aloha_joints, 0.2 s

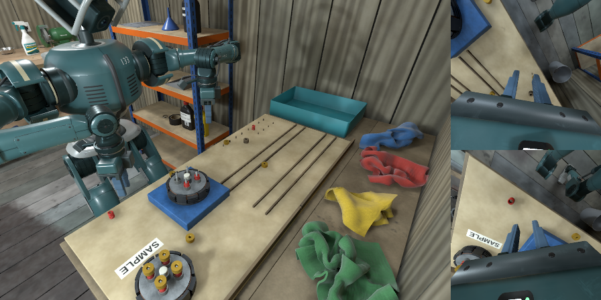R joints 89 48 -91 123 -91 89 31, 366 -158 99, 0 0 -100, -71 71 0, 27. L joints 94 60 -82 129 99 -97 115, 343 214 165, 0 -1 -100, -71 71 -1, 28. Torso joints 359. Base. Camera 917 -359 567, -54 63 -56, 76 65 -1
[1.648, 1.050, -1.436, 2.250, 1.735, -1.693, 1.999, 0.26, 1.558, 0.830, -1.580, 2.153, -1.586, 1.560, 0.537, 0.25, 0.359, 0.000, 0.000, 0.000]

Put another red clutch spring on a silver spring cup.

[1.648, 1.050, -1.436, 2.250, 1.734, -1.693, 1.998, 0.26, 1.495, 0.965, -1.618, 2.212, -1.669, 1.511, 0.464, 0.25, 0.359, 0.000, 0.000, 0.000]
